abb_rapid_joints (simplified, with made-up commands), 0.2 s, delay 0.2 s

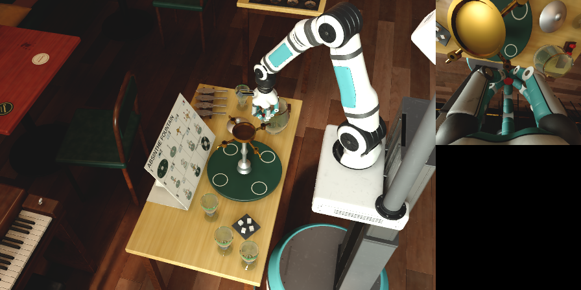R joints 32 20 127 -1 34 102, 409 -220 314, 0 -1 -100, -68 -73 1, 13, tips 0 -14 146, 14 -4 146, 8 12 146, -9 12 146, -13 -4 147. Torso joints 853. Base. Camera 204 952 1609, 21 -59 -78, -96 -27 -5
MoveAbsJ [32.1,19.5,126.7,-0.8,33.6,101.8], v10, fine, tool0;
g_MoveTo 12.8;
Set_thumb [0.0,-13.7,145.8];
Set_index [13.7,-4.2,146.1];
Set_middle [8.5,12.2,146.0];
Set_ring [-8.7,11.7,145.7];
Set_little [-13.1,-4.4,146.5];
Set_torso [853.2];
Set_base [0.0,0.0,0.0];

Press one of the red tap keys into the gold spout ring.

MoveAbsJ [32.0,21.0,126.8,-0.3,32.0,101.5], v30, fine, tool0;
g_MoveTo 0.0;
Set_thumb [0.0,0.9,136.8];
Set_index [-7.3,0.8,132.0];
Set_middle [-3.5,-5.8,132.0];
Set_ring [4.7,-5.4,131.7];
Set_little [8.9,3.3,131.4];
Set_base [0.1,0.1,0.0];
